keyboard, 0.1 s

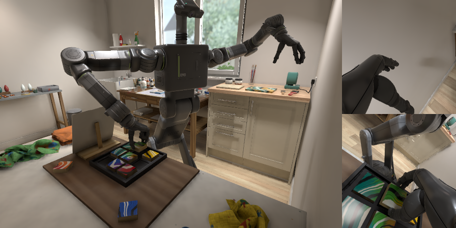R -162 400 762, 0 100 0, 59 0 81, 52, tips 15 12 124, 24 79 126, 7 79 125, -11 42 56, -22 42 51. L 588 39 943, 0 100 -1, -49 1 87, 96, tips 15 12 123, 21 -106 124, 4 -106 125, -13 -107 122, -28 -104 102. Base. Camera 470, -1 31 95, 100 2 0

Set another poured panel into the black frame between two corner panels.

R> d1 f2 x15
